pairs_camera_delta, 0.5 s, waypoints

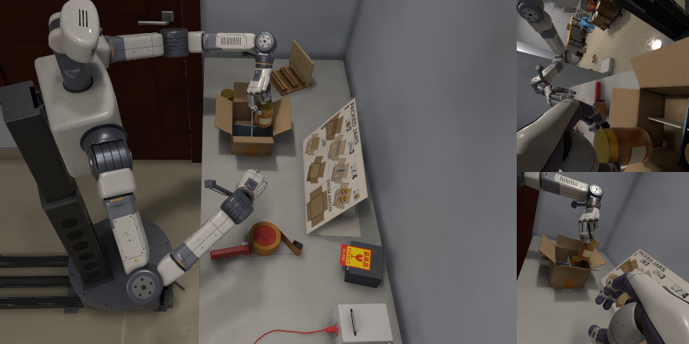R -40 41 1600, -13 18 98, 53 -82 22, 31, tips 15 24 124, 24 70 126, 6 69 125, -10 41 66, -21 39 59. L 18 -233 1785, 34 76 55, 60 -63 50, 46, tips 15 -12 124, 24 -73 126, 6 -74 126, -10 -43 56, -22 -42 51. Base. Camera 1550, 7 -58 -81

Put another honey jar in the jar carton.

R: position x=-1 y=-1 z=+0 rotation rx=+0.0 ry=+0.1 rz=+0.0 thumb thumb_x=+0 thumb_y=+0 thumb_z=+0 index index_x=+1 index_y=+0 index_z=+0 middle middle_x=+0 middle_y=+0 middle_z=+0 ring ring_x=+0 ring_y=+0 ring_z=-1 little little_x=+0 little_y=+0 little_z=+0 | L: position x=-4 y=+54 z=+71 rotation rx=+0.9 ry=+0.3 rz=+0.3 grip=-15 thumb thumb_x=+1 thumb_y=-30 thumb_z=-7 index index_x=-2 index_y=+15 index_z=-3 middle middle_x=+0 middle_y=+15 middle_z=-5 ring ring_x=+0 ring_y=+1 ring_z=+0 little little_x=+0 little_y=+0 little_z=+0 | base forward=+0 left=+0 turn_left=+0.0
